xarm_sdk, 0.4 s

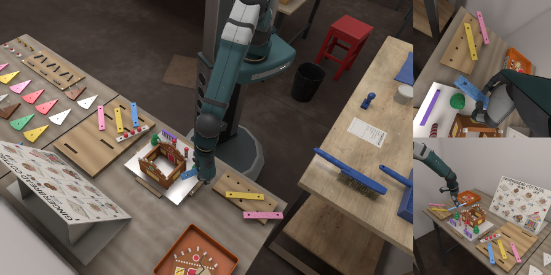R 374 -441 100, -49 -14 -86, 87 -9 -48, 9, tips 18 30 106, 18 63 108, 7 44 63. Base. Camera 788 -723 941, -49 36 -79, 52 85 7
arm.set_servo_cartesian([374.4, -441.2, 99.6, -150.6, 9.9, 89.4])
arm.set_gripper_position(80)
arm.move_thumb(17.6, 29.7, 106.4)
arm.move_index(17.7, 63.1, 108.0)
arm.move_middle(6.8, 44.3, 63.2)
base.move(0.0, 0.0, 0.0)

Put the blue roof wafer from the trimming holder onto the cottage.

arm.set_servo_cartesian([356.3, -481.4, 115.8, -144.5, 3.8, 104.8])
arm.set_gripper_position(0)
arm.move_thumb(17.4, 33.2, 104.4)
arm.move_index(19.0, 55.8, 104.6)
arm.move_middle(6.7, 44.3, 63.2)
base.move(0.1, 0.0, 0.0)
